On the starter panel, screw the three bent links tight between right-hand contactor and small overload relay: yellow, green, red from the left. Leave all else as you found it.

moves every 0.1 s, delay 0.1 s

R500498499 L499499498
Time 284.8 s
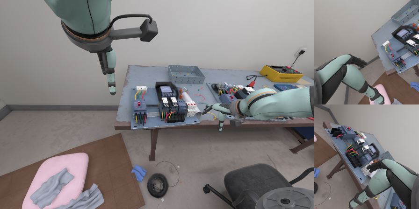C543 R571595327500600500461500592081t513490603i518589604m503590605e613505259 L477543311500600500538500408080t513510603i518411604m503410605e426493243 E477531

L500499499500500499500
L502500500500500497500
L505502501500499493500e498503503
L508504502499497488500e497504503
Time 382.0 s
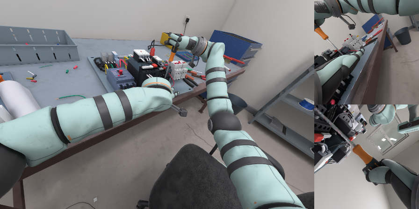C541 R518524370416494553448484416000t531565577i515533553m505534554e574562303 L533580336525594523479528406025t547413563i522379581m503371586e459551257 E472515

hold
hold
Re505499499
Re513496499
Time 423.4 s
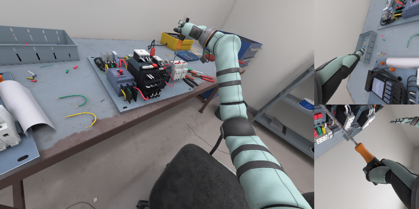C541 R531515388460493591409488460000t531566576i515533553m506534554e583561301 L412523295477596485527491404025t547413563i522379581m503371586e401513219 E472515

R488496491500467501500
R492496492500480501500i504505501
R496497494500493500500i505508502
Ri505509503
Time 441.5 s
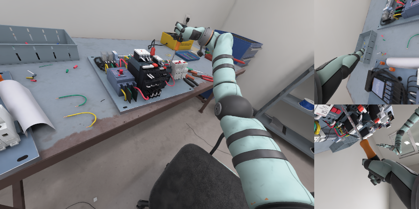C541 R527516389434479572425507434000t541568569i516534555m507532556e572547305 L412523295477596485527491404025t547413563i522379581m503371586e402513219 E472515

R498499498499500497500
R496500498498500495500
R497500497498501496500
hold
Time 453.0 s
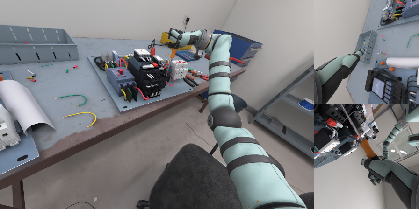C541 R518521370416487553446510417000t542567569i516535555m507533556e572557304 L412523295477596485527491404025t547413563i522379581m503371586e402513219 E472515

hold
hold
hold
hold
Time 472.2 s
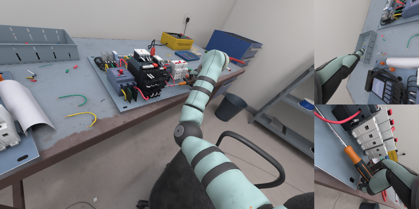C541 R571574379534593511469500595000t513524604i517539601m506531589e548575298 L412523295477596485527491404025t547413563i522379581m503371586e402513219 E472515

Rt500492500i500523504m499541518
Rt500490500i500522503m500537513
Ri500513500m501514501
Ri500505500m500499499
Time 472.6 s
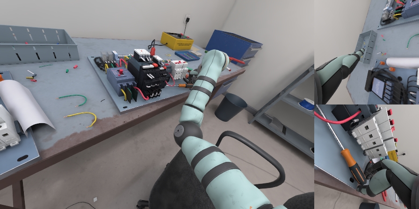C541 R571574379534593511469500595036t513517604i517562605m504569606e548575298 L412523295477596485527491404025t547413563i522379581m503371586e402513219 E472515

hold
hold
Rm500498500
hold
hold
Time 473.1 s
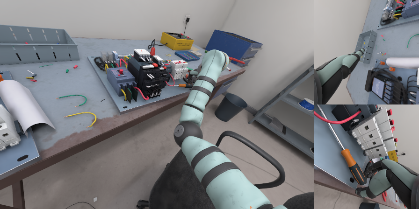C541 R571574379534593511469500595039t513514604i518565605m504565605e548575298 L412523295477596485527491404025t547413563i522379581m503371586e402513219 E472515

R500485498
R499471496
R500459493
R502456492
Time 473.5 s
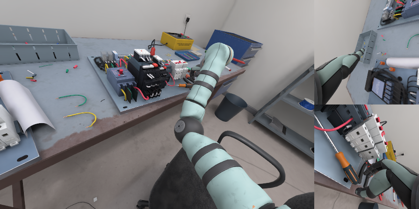C541 R571563378534593511469500595039t513514604i518565605m504565605e547568300 L412523295477596485527491404025t547413563i522379581m503371586e402513219 E472515

R502470494
hold
hold
hold
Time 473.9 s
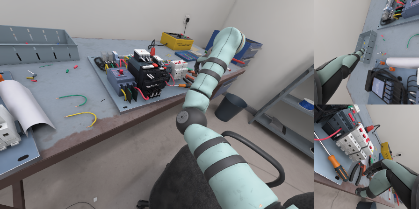C541 R572556377534593511469500595039t513514604i518565605m504565605e546563302 L412523295477596485527491404025t547413563i522379581m503371586e402513219 E472515

R500498499
Rt500498501i500504501m500496498
Rt500490501i498512501m500483489
Rt500482500i497519499m500477476
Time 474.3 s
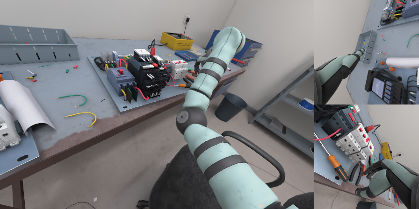C541 R572556377535593511469500595041t513511605i517569606m504558602e546563302 L412523295477596485527491404025t547413563i522379581m503371586e402513219 E472515

Rt500479498i496519497m501478465
Ri498513498m500489470
Ri498507498m500496485
Rm501499493
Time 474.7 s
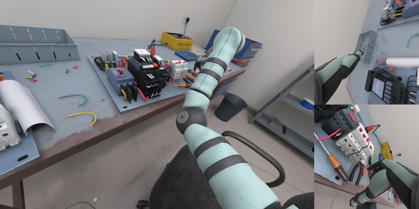C541 R572556377535593511469500595060t512491603i514589604m504537566e546563302 L412523295477596485527491404025t547413563i522379581m503371586e402513219 E472515

Ri499500500m501499496
hold
hold
Re514507502
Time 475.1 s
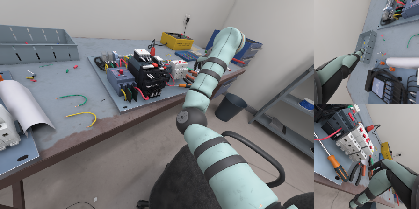C541 R572556377535593511469500595060t512490603i513589604m505536563e546563302 L412523295477596485527491404025t547413563i522379581m503371586e402513219 E472515

Re528512503
R501498499e533511502
Re535508501
Re537506501
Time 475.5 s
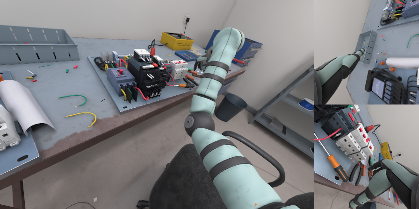C541 R571556377535593511469500595060t513490603i513589604m505536562e558567303 L412523295477596485527491404025t547413563i522379581m503371586e402513219 E472515

Re538503500
Re539499499
Re540494497
Re541489496
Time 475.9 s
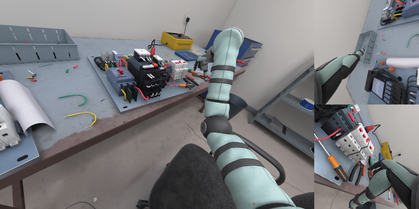C541 R571556377535593511469501595060t513490603i513589604m505536562e575566302 L412523295477596485527491404025t547413563i522379581m503371586e402513219 E472515

Re540484494
Re537480493
Re534476492
Re530473492
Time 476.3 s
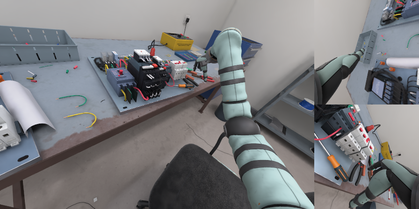C541 R571557377535593511469501595060t513490603i513589604m505536562e591558299 L412523295477596485527491404025t547413563i522379581m503371586e401513219 E472515

R500497499e525471491
R500491495500500502500t500508501i500492501e518472492
R499472485499499503500t501511497i500486493e509475495
R492461474498498504500t500515491i500485489
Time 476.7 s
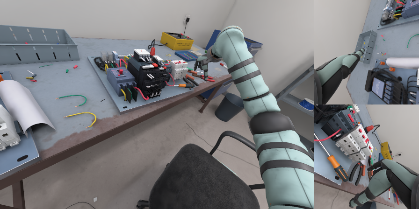C541 R571552375534594510469501595049t513496604i513580604m505536562e601546295 L412523295477596485527491404025t547413563i522379581m503371586e401513219 E472515

R473471464497498505500t500513487i500488487
R456486458496499505500t500511489i501490492
R448494457496499505500t501511494i501490497
R447496456496498505500t501510498i501490500
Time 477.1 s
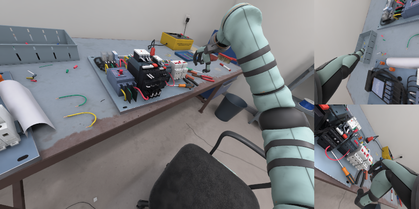C541 R555544358527596507467503594026t513512591i514565591m505536562e600541295 L412523295477596485527491404025t547413563i522379581m503371586e401513219 E472515

R447496456495498505500t501512499i501488500
R446496456495498506500i501492500
R444497459495498507500i500495500
R442497463494497508500t500504500i500497500
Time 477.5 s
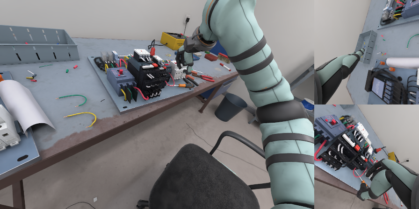C541 R531544340519598501464506593009t514523590i515554592m505536562e593536298 L412523295477596485527491404025t547413563i522379581m503371586e402513220 E472515

R440497467493496509500t500498500e462498513
R438498470492496510500t500498499i501495498m500500499e457502513
R437500473492496511500t500499500i500499500m500501500e455505511
R437504477492497511500t500503500e453510509
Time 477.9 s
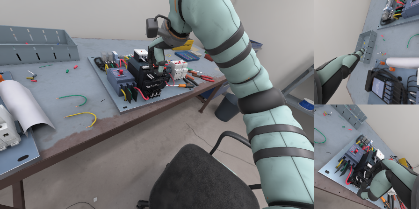C541 R504544327506599491458511590008t514523590i515550591m505536562e576534303 L412523295477596485527491404025t547413563i522379581m503371586e402513219 E472515

R436509483493497511500m500500501
R435516490493496510500t500501500i500499500
R437522497494497509500t500499500i500501500
R440527502495497508500t500501500
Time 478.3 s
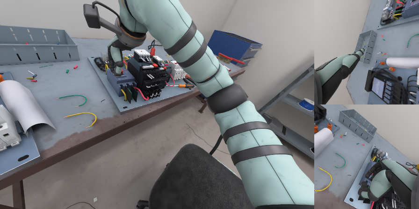C541 R476551323494598480452515586006t514525590i515551592m505536563e556541305 L412523295477596485527491404025t547413563i522379581m503371586e402513219 E472515

R444531503496498508500t500502500i500501500
R450536503497498507500
R459541502498498505500
R470539502499499504500
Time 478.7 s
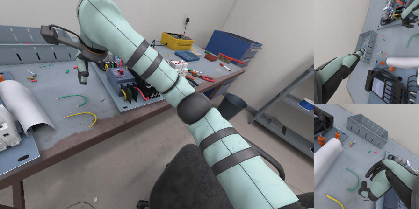C541 R454567324487595473448516584005t514527590i515552592m505536563e539552301 L412523295477596485527491404025t547413563i522379581m503371586e402513219 E472515

R484523501
hold
hold
hold
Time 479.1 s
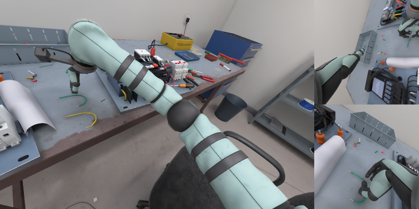C541 R450573325485595473447515584005t514527590i515552592m505536563e537556300 L412523295477596485527492404025t547413563i522379581m503371586e402513219 E472515

hold
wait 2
R502498499
hold
hold
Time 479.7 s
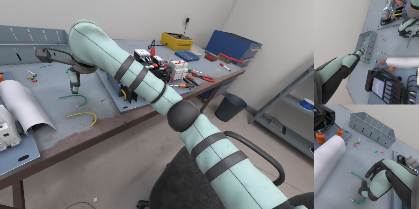C541 R450573325485595473447515584005t514527590i515552592m505536563e537556300 L412523295477596485527491404025t547413563i522379581m503371586e402513219 E472515

R498506503
R495514506
R495516506499499501500
R496514505
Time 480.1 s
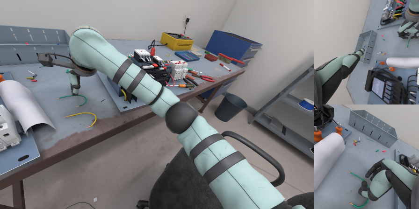C541 R448578327484595472447516583005t514527590i515552592m505536563e535558299 L412523295478596485527491404025t547413563i522379581m503371586e402513219 E472515

R499510503
R501507500
R501503499
hold
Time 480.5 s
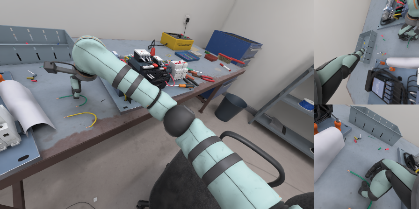C541 R448582328484595472446515583005t514527590i515552591m505536563e535560299 L412523295477596485527492404025t547413563i522379581m503371586e402513219 E472515

hold
Rt500502500i500498500
Rt500504500i500496501
hold
Rt500503500i500496501
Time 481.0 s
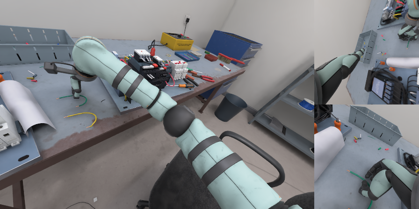C541 R448582328484595472446515583000t514530590i515548591m505536563e535560299 L412523295478596485527491404025t547413563i522379581m503371586e402513219 E472515

Rt500503500i500496500
Rt500503500i500496500
Rt500504500i500496500
Rt500504500
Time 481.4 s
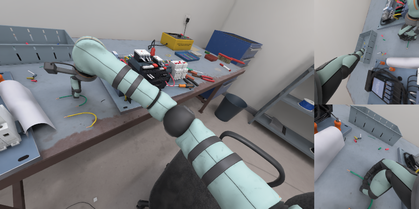C541 R448582328484595472446515583000t514532591i516544592m505536563e535560299 L412523295477596485527491404025t547413563i522379581m503371586e402513219 E472515

Rt501503498i501497498m500500499
Rt502511492i503489492m500500498
Rt503518486i504483485m500500497
Rt503519486i504483486m500500497
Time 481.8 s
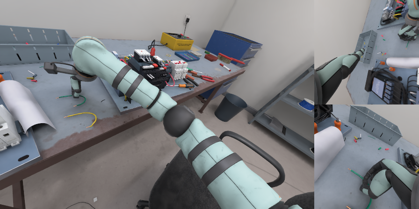C541 R448582328484595472446515583000t515533591i516544591m505536561e535560299 L412523295478596485527491404025t547413563i522379581m503371586e402513219 E472515

R501498498i504482486m500500497
R502493498t502516489i503485489m500500497
R503486497t501512492i502489492
R505476494t501509494i502491494m500500497
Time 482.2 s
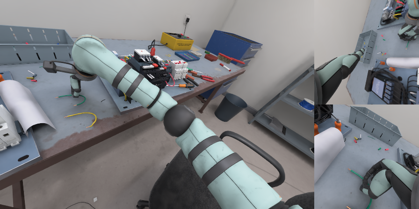C541 R448580327484595472446515583000t515533591i516544592m505537557e535559299 L412523295478596485527491404025t547413563i522379581m503371586e402513219 E472515

R506471492
R505480494m500500497
hold
hold
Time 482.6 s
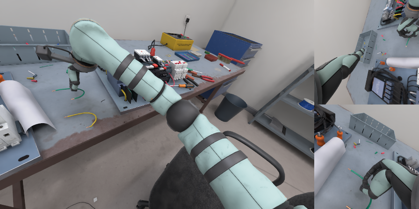C541 R449572325484595472446515583000t515533591i516544592m506537554e536555300 L412523295477596485527492404025t547413563i522379581m503371586e402513219 E472515

Rm500501499
R504495498
R517478493501504500500
R531461488501507501500
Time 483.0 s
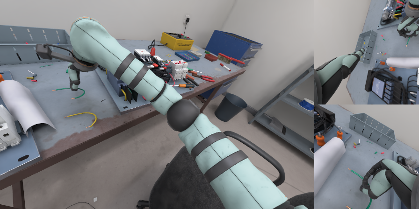C541 R452569324483595473449515584000t515533591i516544592m506537553e539554301 L412523295478596485527491404025t547413563i522379581m503371586e402513219 E472515

R541454487501510501500t501510493i502490493
R546456489502512501500t502513492i503488492
R553465494502516501500t502515490i503487490e541480507
R560473500502521501500t502517489i503485488e549481504
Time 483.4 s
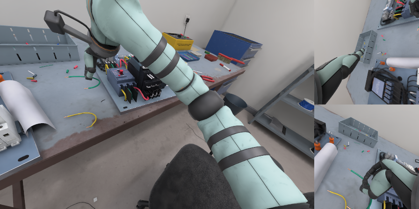C541 R471552321477595480465511593000t515533591i516544591m506538553e555545305 L412523295478596485527491404025t547413563i522379581m503371586e402513219 E472515

R564479505503523501500t503518487i504483486e553479500
R565483508503524501500t503520485i504482484e553481496
R564488513503525501500
R563492518503526501500
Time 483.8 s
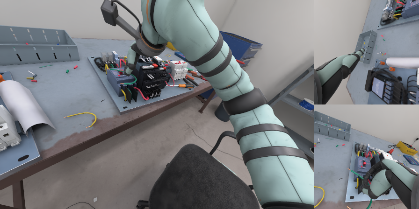C541 R498545325469595495500505600000t515533591i516544591m506538553e579536303 L412523295477596485527491404025t547413563i522379581m503371586e402513219 E472515

R561495522504526502500
R560498525504526502500
R557502528504526501500e532501486
R553507530504526501500
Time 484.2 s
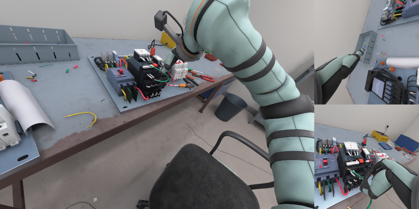C541 R524545336467594513537500593000t515533591i516544591m506538553e597533296 L412523295477596485527492404025t547413563i522379581m503371586e401513220 E472515

R545516531504525502500
R537524533504524502500
R529529533503523501500
R522530532503521501500
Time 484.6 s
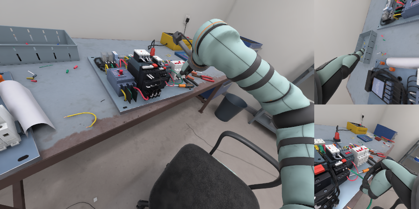C541 R540555351472592528568498574000t515533591i516544591m506538553e603536293 L412523295477596485527491404025t547413563i522379581m503371586e401513220 E472515

R512526528503515500500
R502520523502509500500
R495514518
R491511514501502500500
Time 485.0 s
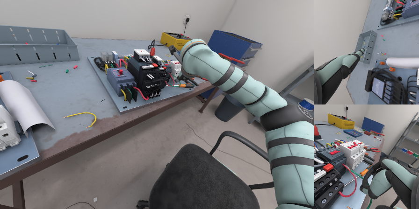C541 R543564362476591534578497562000t515533591i516544591m506538553e599541296 L412523295477596485527491404025t547413563i522379581m503371586e401513219 E472515

R494505507
R498500501501500500500t502516488i503484487m500501499
R500498499t501512492i502488491m500501498
Rt501509495i502491494
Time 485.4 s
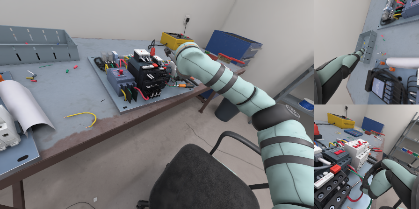C541 R541566364476591535578497562000t515533591i516544592m506538552e597542297 L412523295477596485527491404025t547413563i522379581m503371586e401513219 E472515

hold
Rm500500501
R499498498
R499497498
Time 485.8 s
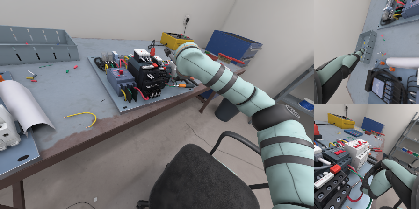C541 R541566364476591535578497562000t515533591i516544592m506538552e597542297 L412523295477596485527491404025t547413563i522379581m503371586e401513219 E472515

hold
hold
hold
R498499501499500500500
R496500502
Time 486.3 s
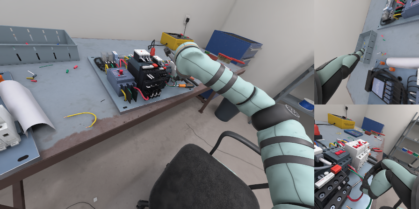C541 R541566365476591535578497562000t515533591i516544592m506538552e596542298 L412523295477596485527491404025t547413563i522379581m503371586e401513219 E472515

R496500501499500501500
hold
hold
hold
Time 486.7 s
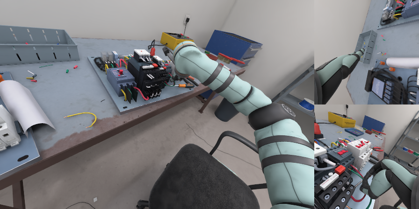C541 R539567365476591534579498562000t515533591i516544592m506538552e595543298 L412523295477596485527491404025t547413563i522379581m503371586e401513219 E472515

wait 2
R500498500
R499497502
R498497502499500501500
R498498501498500503500
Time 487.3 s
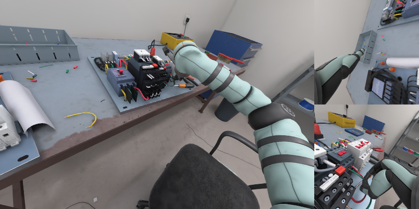C541 R539567366475591533579499562000t515533591i516544592m506538552e594543299 L412523295477596485527491404025t547413563i522379581m503371586e401513219 E472515

R499498501496500506500
R500498500494500509500
R500498500493500510500
R500498500493500510500
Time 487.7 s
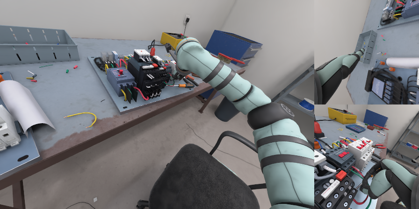C541 R538567367466590527578511561000t515533591i516544592m506538552e595543298 L412523295477596485527491404025t547413563i522379581m503371586e402513219 E472515

R500499501495500507500
R499498501497500504500
R498498501
R497498502
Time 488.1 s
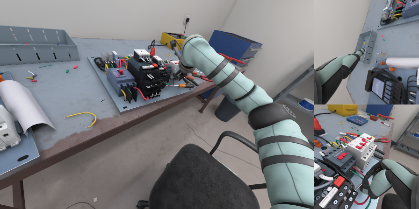C541 R538567368458588520576523560000t515532591i516544591m506538552e594543298 L412523295477596485527491404025t547413563i522379581m503371586e401513219 E472515

hold
hold
Rt501510493i503490492
Rt500509494i502491493
L504499499
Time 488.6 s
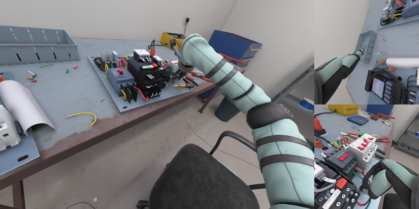C541 R537567368458588520576523560000t515532591i516544591m506538552e594543299 L412523295477596485527491404025t547413563i522379581m503371586e401513219 E472515

Rt501509495 L525504502501502497500
L547508506503504493500
L557510507503505492500e511507520
L559510507503505492500e513507521
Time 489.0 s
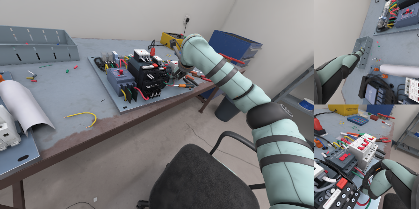C541 R537567368458588520576523560000t515532590i516544591m506539552e594543299 L430527298484598489522492403025t547413563i522379581m503371586e404514224 E472515

L559511507503505492500
L558510507504505492500
Rm500499500 L558511506503505492500
L558513506502505492500
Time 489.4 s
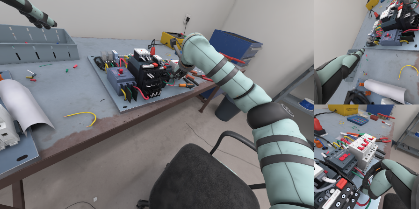C541 R537566368458588520577523560000t515532590i516544591m506538552e594543299 L456532301495600494514495401025t547413563i522379581m503371586e412514232 E472515

L558515505501506493500
L557517503501506494500
L556519501500506496500
L556520500499507496500
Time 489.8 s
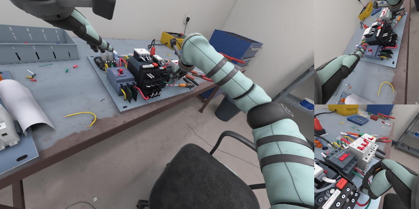C541 R537566368458588520577523560000t515532590i516544591m506538552e594543299 L482540303502600494505494400025t547413563i522379581m503371586e423516241 E472515

L556521500498507496500
L555521501499506497500e535519522
L551523505500506496500e535523521
L546525508502506495500
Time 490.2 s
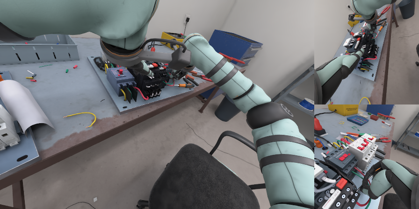C541 R537567368458588520576523560000t515532590i516544591m506538552e593543299 L506551305506599492495492400025t547413563i522379581m503371586e438523250 E472515

L539527513504506495500
L534527517505506494500
Rt501510494i502490493 L529528520507506493500
Rt501509495i502491494 L524528521508506493500
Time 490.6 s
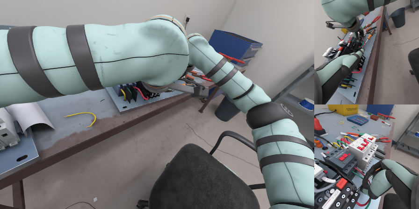C541 R537566368458588520577523560000t515532590i516544591m506538552e593543299 L522563312514599497485499401025t547413563i522379581m503371586e448534255 E472515

L516524520509504494500
L509520519511503495500
L505518519512502496500
L502517518512502497500
